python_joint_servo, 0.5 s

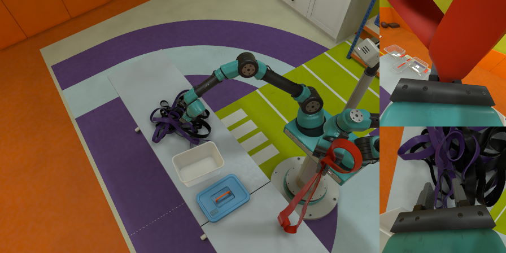R joints 29 37 77 122 -38 69, 652 -627 176, 27 -48 -84, -88 -47 -1, 41. L joints -33 4 83 84 -59 72, 561 226 761, 90 44 -4, 44 -90 0, 11. Camera 1119 397 1805, -24 -49 -84, -82 57 -10
right.servo_j([0.509, 0.646, 1.341, 2.136, -0.657, 1.197])
right.gripper.move(0.041)
left.servo_j([-0.584, 0.064, 1.450, 1.469, -1.028, 1.257])
left.gripper.move(0.011)

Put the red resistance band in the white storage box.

right.servo_j([0.505, 0.540, 1.436, 2.177, -0.537, 0.984])
left.servo_j([-0.584, 0.065, 1.449, 1.468, -1.030, 1.256])
left.gripper.move(0.007)
